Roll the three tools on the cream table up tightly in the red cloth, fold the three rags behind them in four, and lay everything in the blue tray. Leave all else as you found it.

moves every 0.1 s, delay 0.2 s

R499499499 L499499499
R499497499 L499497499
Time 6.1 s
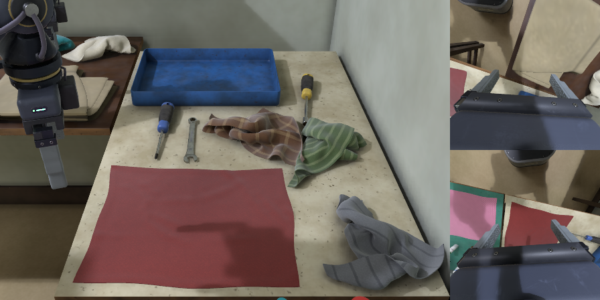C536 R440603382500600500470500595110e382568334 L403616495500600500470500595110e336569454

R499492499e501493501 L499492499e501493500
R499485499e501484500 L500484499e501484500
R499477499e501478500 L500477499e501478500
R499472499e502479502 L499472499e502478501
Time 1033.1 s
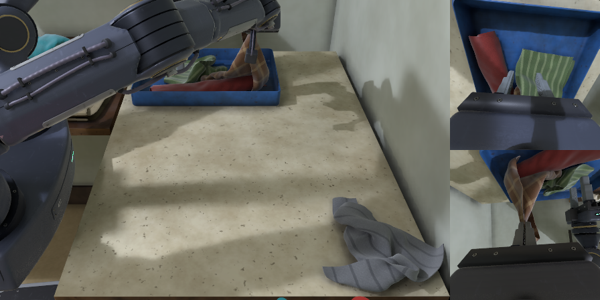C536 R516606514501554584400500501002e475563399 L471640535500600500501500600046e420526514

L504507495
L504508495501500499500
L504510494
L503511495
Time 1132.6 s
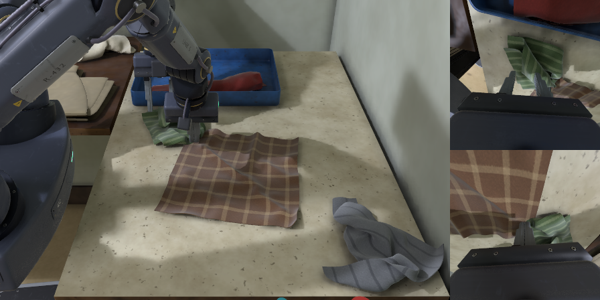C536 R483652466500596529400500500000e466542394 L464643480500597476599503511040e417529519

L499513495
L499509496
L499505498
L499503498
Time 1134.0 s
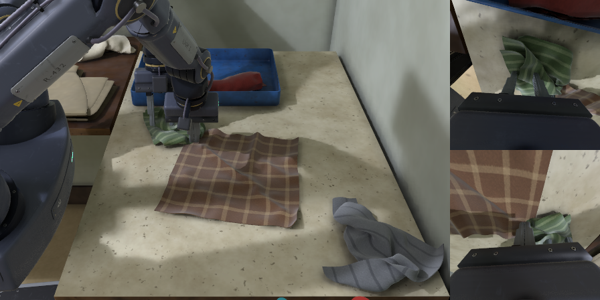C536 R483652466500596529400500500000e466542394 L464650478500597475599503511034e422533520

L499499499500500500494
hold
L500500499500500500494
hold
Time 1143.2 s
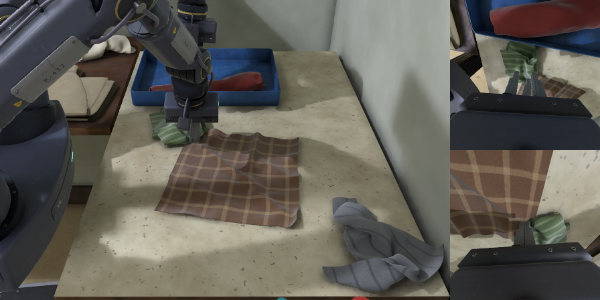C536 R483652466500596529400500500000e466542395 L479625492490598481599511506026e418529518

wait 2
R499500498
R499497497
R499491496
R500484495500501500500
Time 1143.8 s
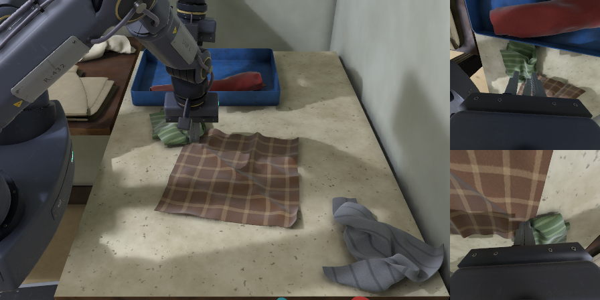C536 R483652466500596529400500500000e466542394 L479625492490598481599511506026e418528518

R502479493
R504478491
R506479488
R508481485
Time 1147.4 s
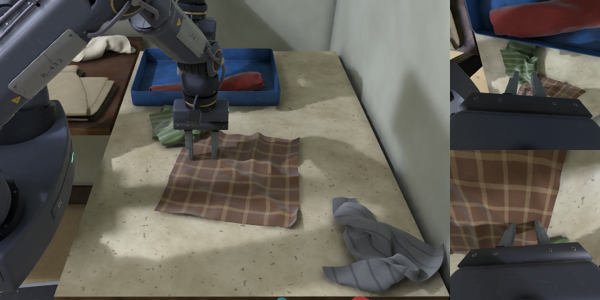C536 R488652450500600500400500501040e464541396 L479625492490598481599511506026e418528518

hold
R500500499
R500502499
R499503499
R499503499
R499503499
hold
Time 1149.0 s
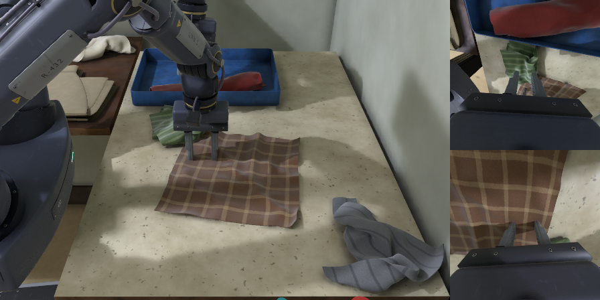C536 R488653449500600501400500501040e464541396 L479625492490598481599511506026e418528518

R494502486
R494502486
R494502486
R494502486
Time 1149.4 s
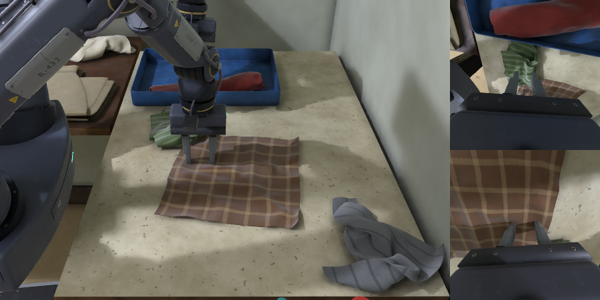C536 R487653445500600501400500501040e464539393 L479625492490598481599511506026e418528518

R494502486
R495502487
R495502489
R496502491
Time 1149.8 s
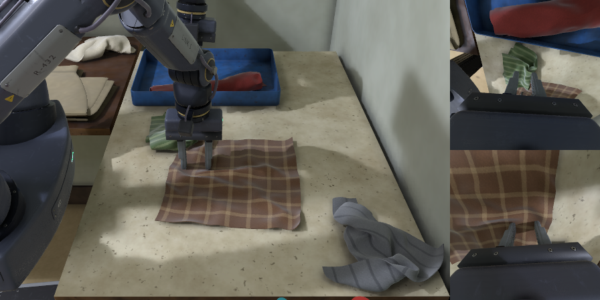C536 R485653440500600501400500501040e463537391 L479625492490598481599511506026e418528518

R497502494
R498502496
hold
hold
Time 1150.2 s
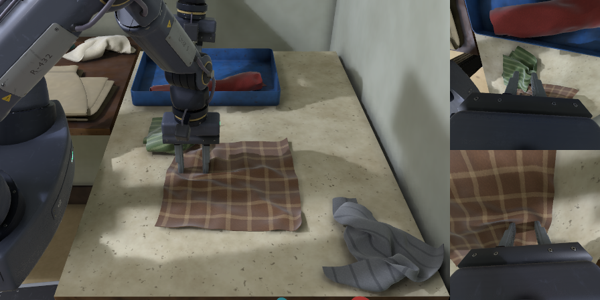C536 R484653438500600501400500501040e463536390 L479625492490598481599511506026e418528518

R499499497 L497499500499500500500
R499494497 L494500501498500499500
R500486497 L490501503497500497500
R501478496501500500500 L487501505496500496500
R505474492503500500500 L486501504496500497500
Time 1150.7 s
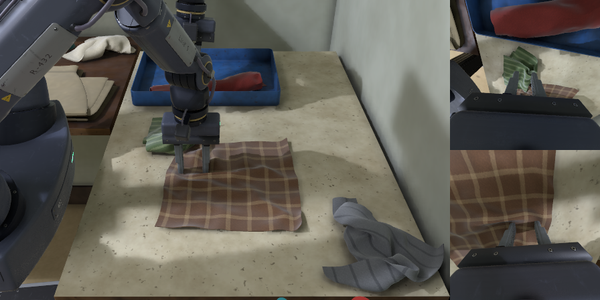C536 R484652437500600500400500501040e462534388 L478625493491597479599510505026e415528518

R509473488505500500500 L487502502496499497500e486500505
R512475485506499500500 L489503499496499498500
R513475484506499500500 L490503498496500498500
R513475483507500500500 L492503497496500498500
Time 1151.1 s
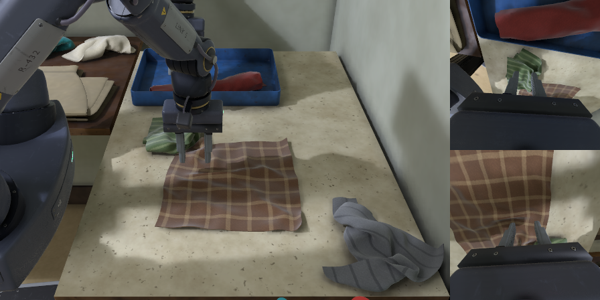C536 R487641434500600505400500501040e460529378 L472626494496596473600506506026e409527520

R513476483507500500500 L492503498496500498500
R513478484506500500500 L492503498497500499500
R511481487505500500500 L493502498498500499500
R508486491504500500500 L495501498498499499500
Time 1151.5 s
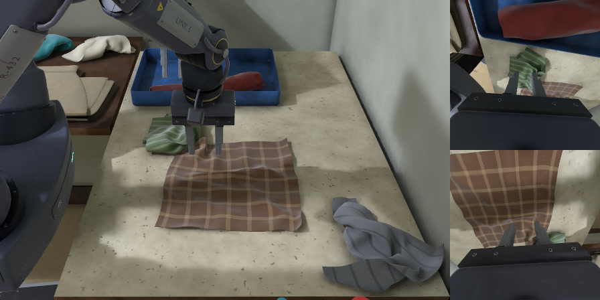C536 R492632428500599514400500500040e458526365 L469628494498595468600504505026e406527521

R504491494 L496500499
R501496497501500500500
hold
hold
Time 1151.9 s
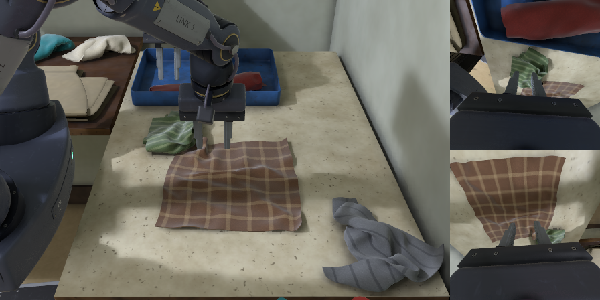C536 R495627424500598519400500500040e457525361 L468628493499594466600503506026e405527521

L499500499501499500540
L500501498501497501540
L501501497502493502540
L501502497504489502540
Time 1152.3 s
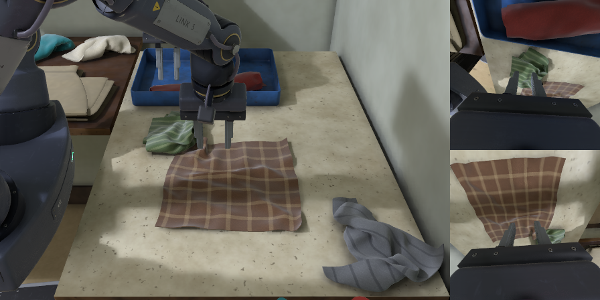C536 R496627424500598519400500500040e457525361 L468629493499594466600503508026e405527520

L501502497505486503539
L501502496505485504500
L502503496506484504500
L502503496506484504500
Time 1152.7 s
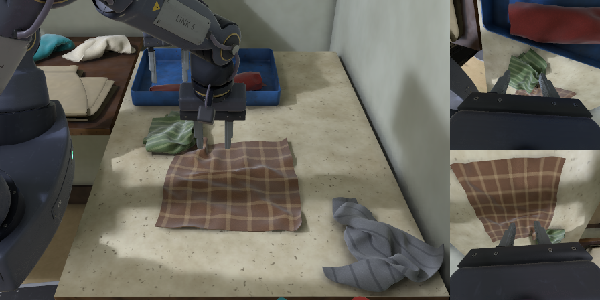C536 R495627424500598519400500500040e457525361 L468630492501596472596507526072e407525518

L502503495506484504500
L501503495505484504500
L501503496505484503500
L501503497505484503500
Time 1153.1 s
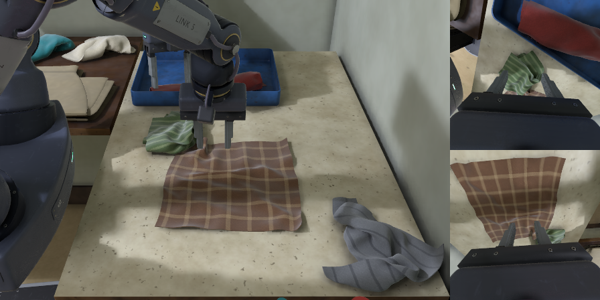C536 R496627424500598519400500500040e457525361 L470631491501598480587509548072e410523515

L501503497505485503500
L501504497505485502500
L501505498505485501500
L501505498504484501500
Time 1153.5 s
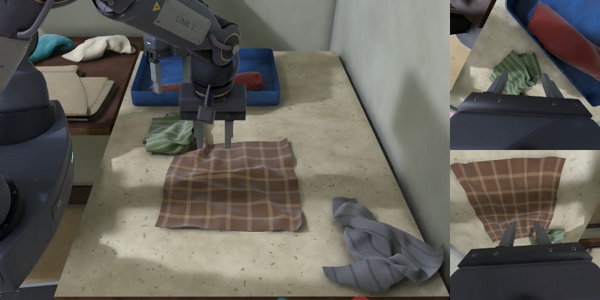C536 R496627424500598519400500500040e457525361 L470633490501599488572508569072e414522512

L501505498504485501500
L501505498504485501500
L501505498504485501500
L501504498504485501500
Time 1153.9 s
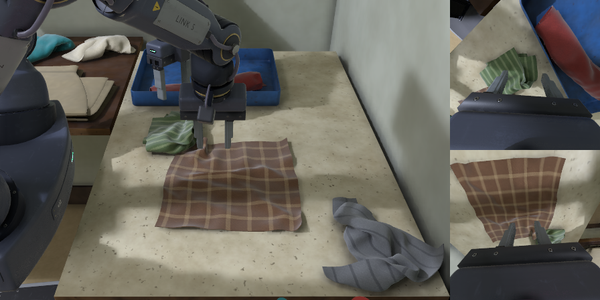C536 R496627424500598519400500500040e457525361 L471636489501600493557505582072e417522509

L500504498504486501500
L500503498504488501500
L500502499502491501500
L500501499501495500500
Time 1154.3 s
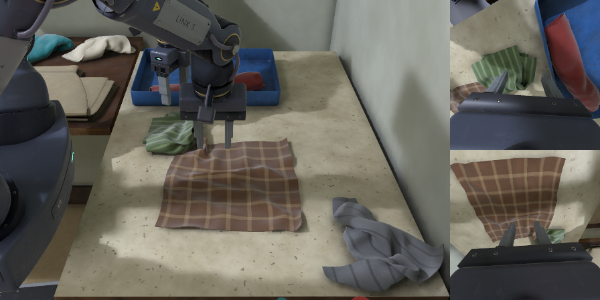C536 R496627424500598519400500500040e457525361 L472638489501600499540501592072e420522507

L499500499501498500500
L499500499
hold
hold
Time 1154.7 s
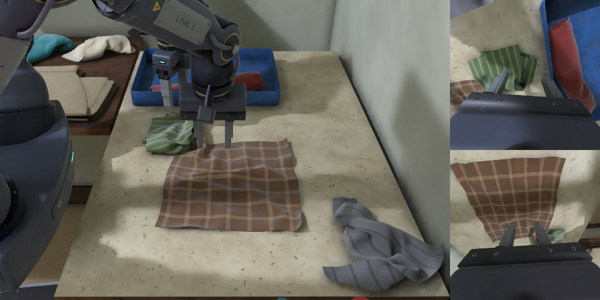C536 R495627424500598519400500500040e457525361 L472638488500600500535500594072e421522506

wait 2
L499501499500500500494
L499503498
L498507496
L497510495
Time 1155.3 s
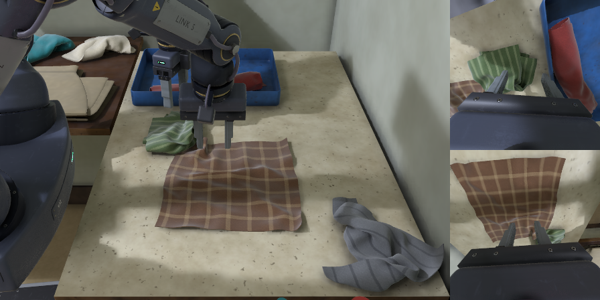C536 R496627424500598519400500500040e457525361 L472639488500600500535500594072e422522506

L497513495500500500494
L498514495
L498513496
L498511497
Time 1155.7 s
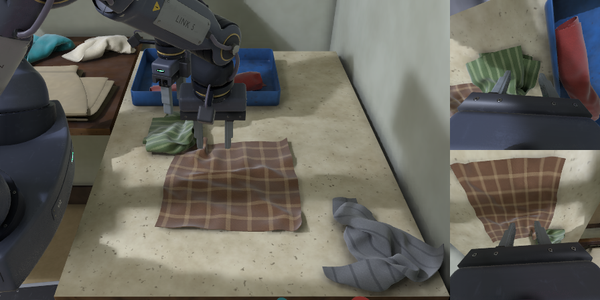C536 R496627424500598519400500500040e457525361 L471644486500600500535500594060e426524506

L498510498
L499510499
L499509500500500500503
L500507500
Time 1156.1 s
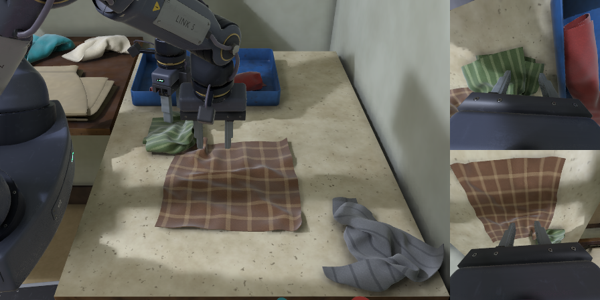C536 R496627424500598519400500500040e457525361 L471649486500600500535500594060e430526506

L500504499
L499502499
L499501500500500499495
hold
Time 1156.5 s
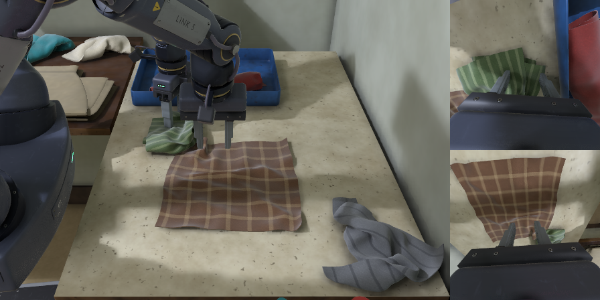C536 R496627424500598519400500500040e457525361 L471651486500600500535500594063e432527506

hold
hold
L499499499
hold
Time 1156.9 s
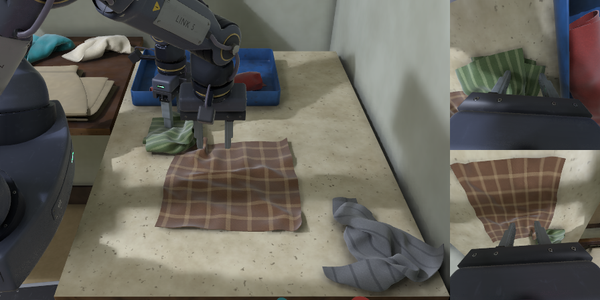C536 R496627424500598519400500500040e457525361 L471651486500600500535500594058e432527506

hold
hold
L499499500500500500494
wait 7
L500499499500500500494
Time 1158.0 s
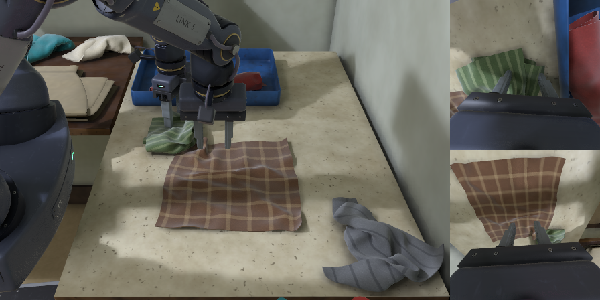C536 R496627424500598519400500500040e457525361 L471651486500600500535500594052e432527506

hold
L499500499500500500494
hold
L499499500500500500494
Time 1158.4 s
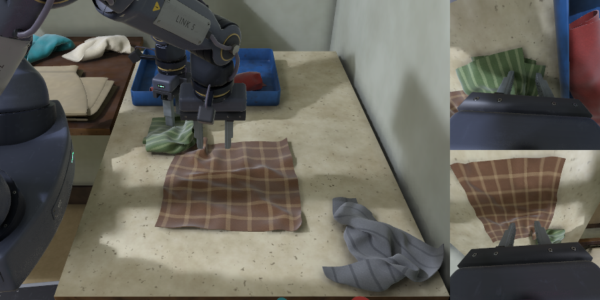C536 R496627424500598519400500500040e457525361 L471651486500600500535500594040e432527506

hold
L500499500500500500494
hold
L499500499500500500494
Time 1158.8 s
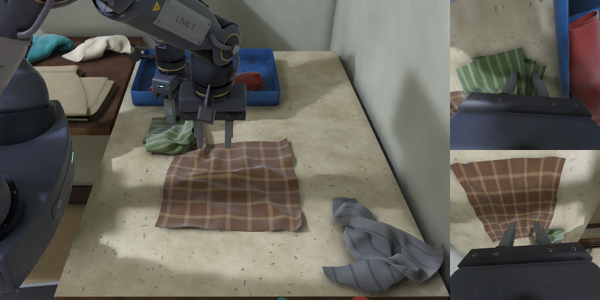C536 R496627424500598519400500500040e457525361 L471651486500600500535500594028e432528506

hold
L499499499500500500494
hold
L499499500500500500494
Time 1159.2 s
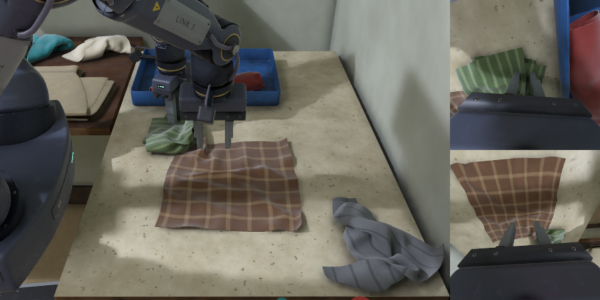C536 R496627424500598519400500500040e457525361 L471651486500600499535501594016e432528506

hold
L499499500500499500497
hold
L500499499500500500497
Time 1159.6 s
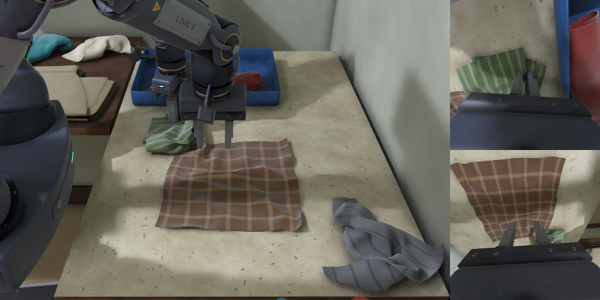C536 R496627424500598519400500500040e457525361 L471651486500600499535501594003e432528506

hold
L499500499
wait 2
L499499500501500500504
hold
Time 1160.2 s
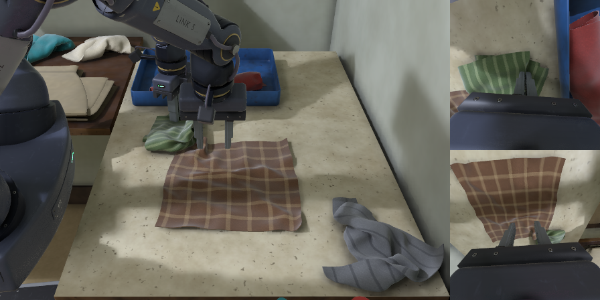C536 R496627424500598519400500500040e457525361 L471651486500600499535501594002e432528506

hold
hold
hold
hold
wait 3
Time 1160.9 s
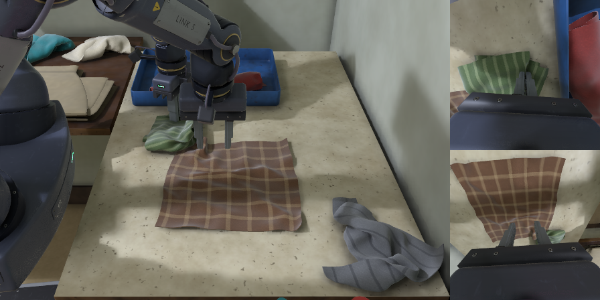C536 R496627424500598519400500500040e457525361 L471651486500600500535500594002e432527506

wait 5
L499500500
hold
hold
hold
R500499498 L499498499
R501499497 L499496499
R502498495 L499493497
R504497493 L499490496499499499500
R505496491 L499487496
R505496490 L498485496
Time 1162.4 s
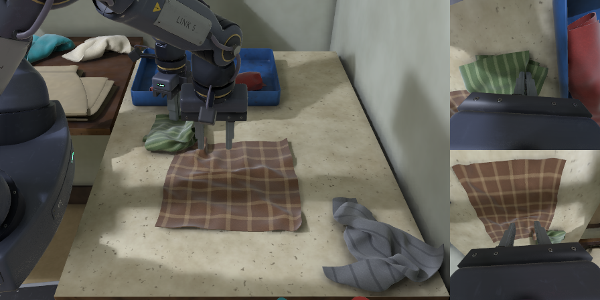C536 R496626423500598519400500500040e457525360 L471650485500600500535500594002e430526506

R505497490501501500500 L498484495501499500500e490494500
R506497490 L498484494e491494498
R507497490 L498484494502499500500e492493495
R508497490 L498484493503499500500
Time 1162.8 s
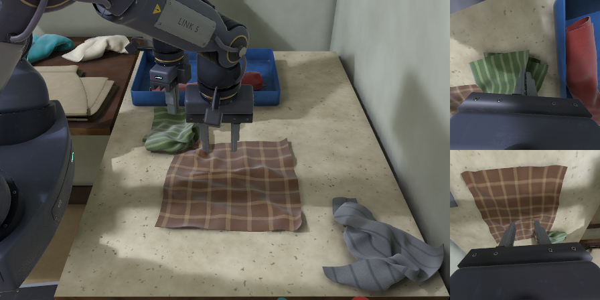C536 R499625419500598520400500501040e457525357 L470644484501600500533500594002e426523505

R509497489 L497484492504498500500
R510497489 L497484492504498500500
R508497490 L497485493504499500500
R507498492 L498487494504499500500
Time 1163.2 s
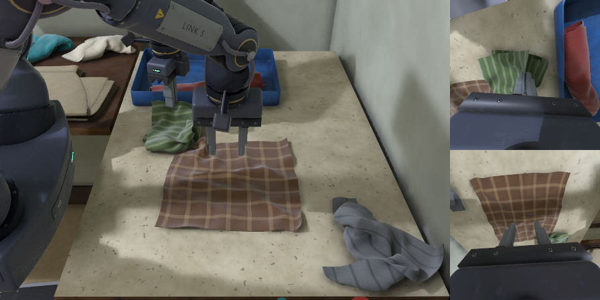C536 R503624415500598520400500501040e457525354 L469637481501600504531496595002e422519502

R505498494 L498490495
R503499497 L498494497502500500500
R500499498
hold
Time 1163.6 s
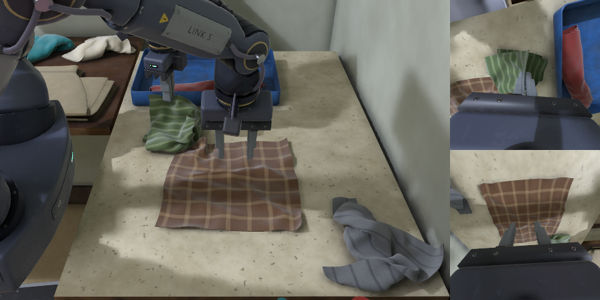C536 R506623412500598520400500501040e457526353 L469633479501600509530491595002e420518500

hold
hold
L500499499
hold
R499499501
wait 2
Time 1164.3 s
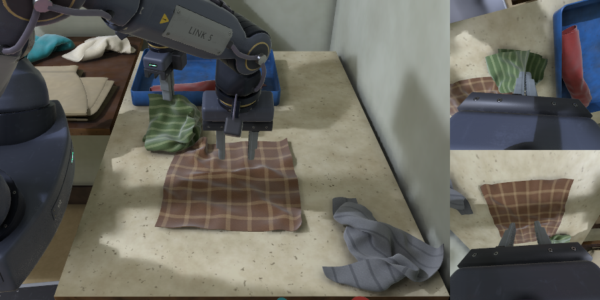C536 R506623412500598520400500501040e457526353 L469632478501600510531491595002e421517499

hold
R500500499 L498498498
R501500499499500499500 L498496496501499500500
R503499498498500499500 L498492492502499500500
R504499497497499500500 L497489488504499500500
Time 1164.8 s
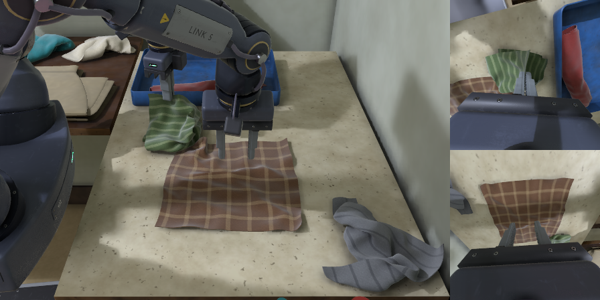C536 R506624412500598520400500501040e457526353 L469632478501600510530491595002e420517499

R506499496496499500500 L496487484504499500500
R507500495495500500500 L496485482505499500500
R506500496496500500500 L496486482505499500500
R505499497496500500500 L496487481505499500500
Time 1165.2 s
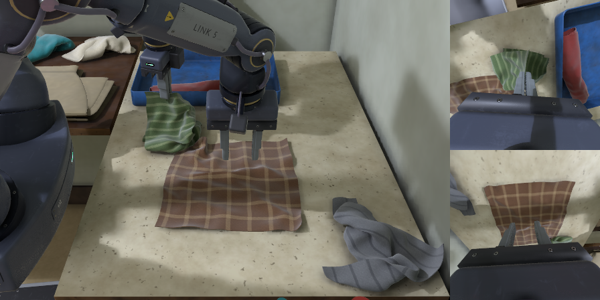C536 R508623411500599515400500500040e459526355 L468628473500599515529486595002e420515496

R504499497 L495490480506499500500
R502499498498500500500 L495491478507499500500
L496494478507499500500
L496495478506499500500
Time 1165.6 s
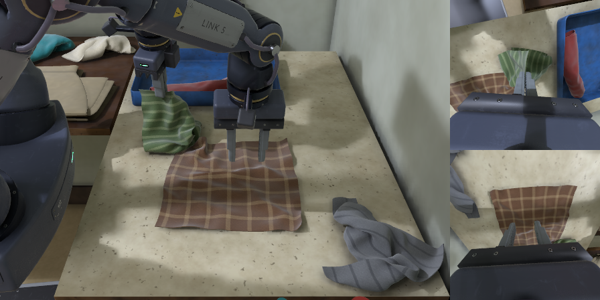C536 R510623410500599511400500501040e460527357 L466623465500597523528478594002e422514491

L495497478506499499500
L495499477506499499500
L495502476506500499500
L495504476506500498500
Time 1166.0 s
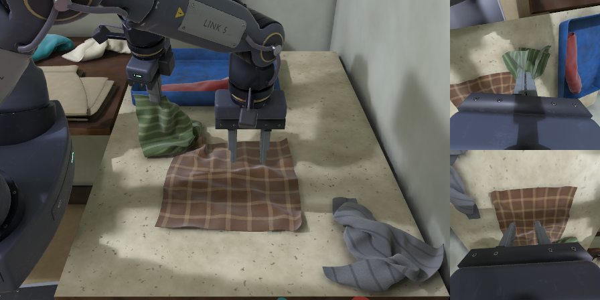C536 R511623409500600510400500500040e460527357 L464621456501595531526470592002e428515483

L495507477505499498500
L495509476505499497500
L495510477504500497500
L495511476504500497500
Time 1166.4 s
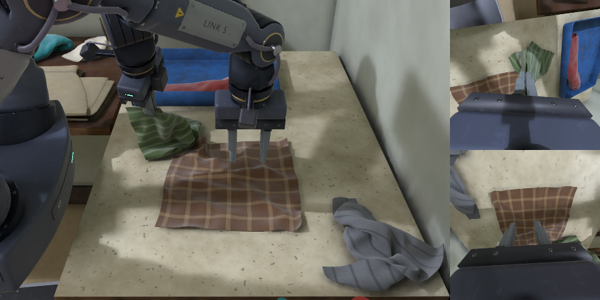C536 R511623409500600510400500501040e460527357 L463624445503592540524461589002e435517473

L495513478503499497500e518511475
L495516479503499497500
L495518481502500497500
L495519481502500498500
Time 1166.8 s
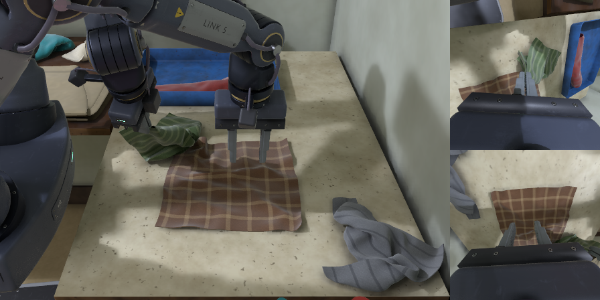C536 R511623409500600510400500501040e460527357 L461629437506590544522456587002e442521462

L495519481502500498500
L496520482502500498500
L495522483501500498500
L496522484
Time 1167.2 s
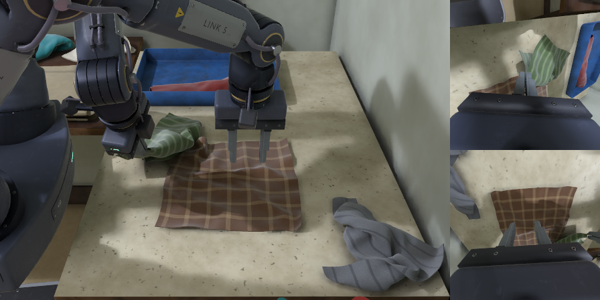C536 R511623409500600510400500501040e460527357 L459637429509588547520452585002e446527450

L496521485
L497518488
L497514492
L498508495
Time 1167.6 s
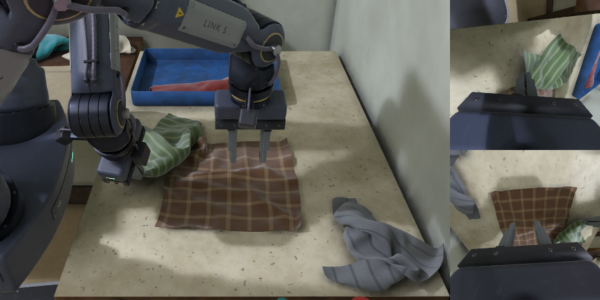C536 R511623409500600510400500501040e460527357 L458646422510587548520451585002e450533441

L499503497
hold
hold
L499500501
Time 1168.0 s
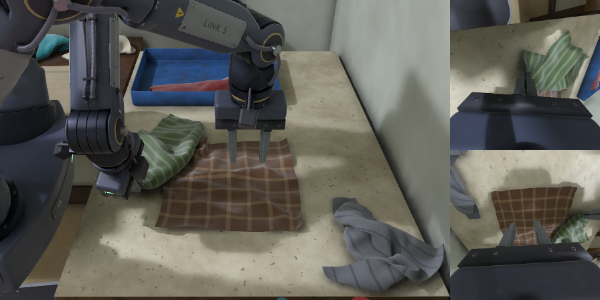C536 R511623409500600510400500501040e460527357 L458649420510588547520452585002e450535439

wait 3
L499500501
hold
hold
L499499501
hold
L499499501501500500528
L499500500
L499501499
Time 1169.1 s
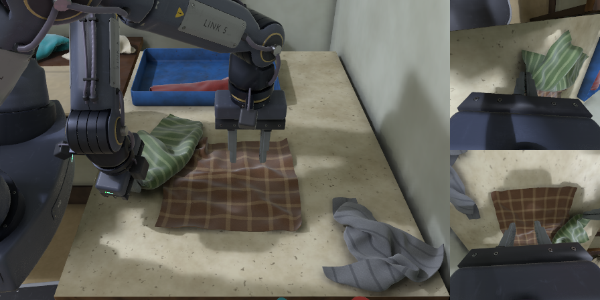C536 R511623409500600510400500501040e460527357 L458649421510587548520451585002e450535439

L498501498
L498501497
L497501495
L497500493499500499500
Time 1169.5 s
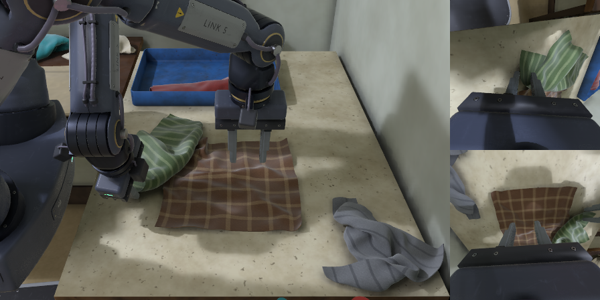C536 R511623409500600510400500501040e460527357 L457650420510587548520451585030e451535438

L496498490498500499500
L496495489497501500500
L495492489496502501500
L495489492495503501500
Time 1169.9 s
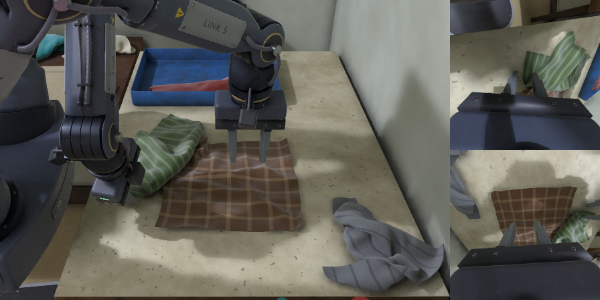C536 R511623409500599510400500501040e460527357 L456649416510588546520453586030e450535436

L494486496495504502500
L494484501495506503500
L494482505494507504500e497487528
L494482507494508504500e497487532
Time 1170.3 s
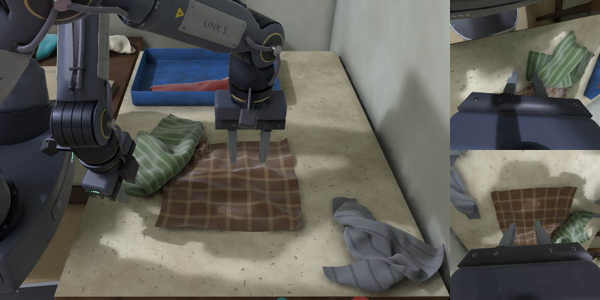C536 R511623409500599510400500501040e460527357 L454644414510591539526459587030e448531441

L494483509494508504500e495487531
L494486512494509504500
L494490517495510504500
L495494520495511503500
